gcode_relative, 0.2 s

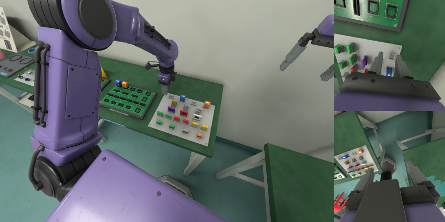R 571 -187 321, 0 0 -100, 0 -100 0, 94. L 536 254 72, 0 1 -100, 99 12 0, 36. Camera 115 33 542, 51 27 -82, 46 -89 0

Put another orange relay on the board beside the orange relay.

T2 G91 G1 X8.3 Y-47.2 Z-0.1
